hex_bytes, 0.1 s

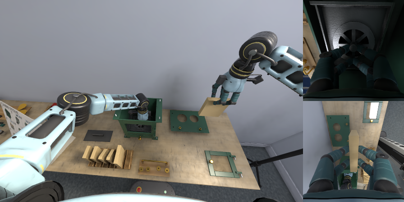R 289 355 303, 0 100 0, -6 0 -100, 14, tips 19 -14 131, 19 16 130, -19 15 130, -19 -14 130. L -52 674 372, 1 100 -3, 6 3 100, 11, tips 18 13 130, 19 -14 130, -19 -6 128, -19 3 129. Base. Camera 788, 0 77 64, 100 0 0

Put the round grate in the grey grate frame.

800800800800800800FFF8008008008008008008008008008008008007FF8007FC800800800E7E80084881480078982D80078E82D800875833800800800
